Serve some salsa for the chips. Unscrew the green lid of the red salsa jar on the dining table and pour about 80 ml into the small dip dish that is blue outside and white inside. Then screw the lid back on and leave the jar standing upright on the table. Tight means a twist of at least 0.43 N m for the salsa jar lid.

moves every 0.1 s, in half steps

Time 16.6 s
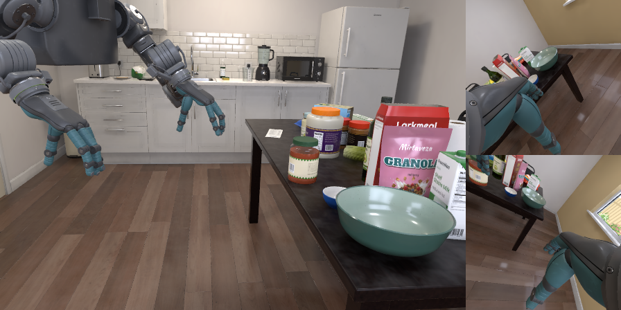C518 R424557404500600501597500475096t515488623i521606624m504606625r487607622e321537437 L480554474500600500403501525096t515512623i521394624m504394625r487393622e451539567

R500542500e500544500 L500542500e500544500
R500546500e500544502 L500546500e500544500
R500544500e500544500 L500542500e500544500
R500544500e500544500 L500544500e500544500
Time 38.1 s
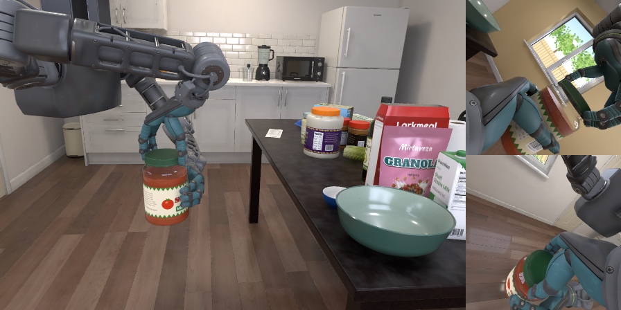C518 R466557421500600501406500533078t517501624i521593625m503594625r487588622e408496390 L468574422442493419419501558093t514510624i519401626m503402626r486402622e451573561

R500502498496460501500
R500500498498480500500t500549491m501485499r501494500 L504494499
hold
R498502498498500500500
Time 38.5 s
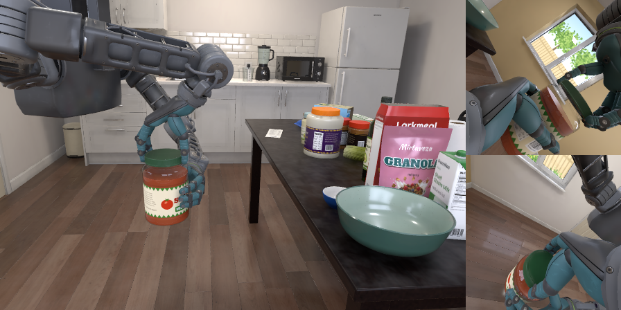C518 R466557421500600501401500515078t517501624i521593625m504594625r487588622e410494392 L467574422440494420420500560093t514510624i519401626m503402626r486402622e452572561

hold
Rt499549491
R501496496
R499490496
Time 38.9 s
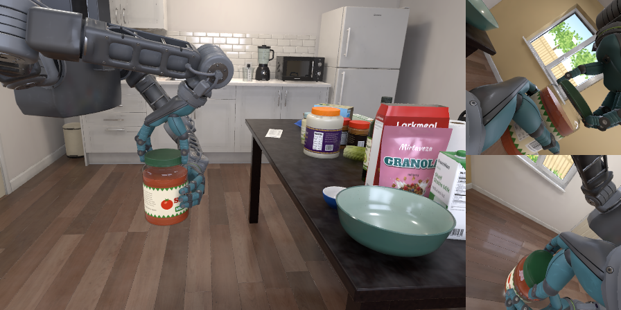C518 R466557421499600501401499515078t516501624i521593625m504594625r487588622e410494392 L467574422440493420420500560093t514510624i519401626m503402626r486402622e452572561

R500480498
R500472498
R500470498
R500472498 L502498498500500500500
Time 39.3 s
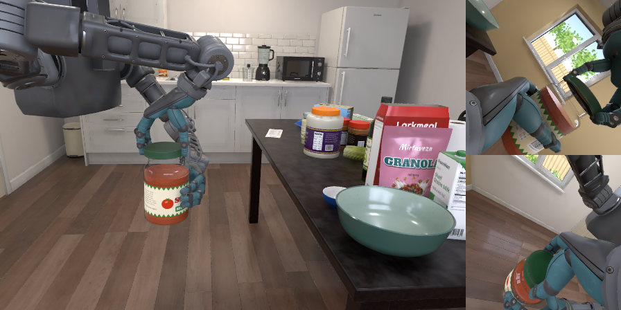C518 R466552421500600500401500515078t515501624i521593625m504594625r487589622e409493392 L468574422440493420420500560093t517509624i519401625m503402626r486402622e452572561

R500480498 Lt504454501r501510501
L500496498
Lt502454501
hold
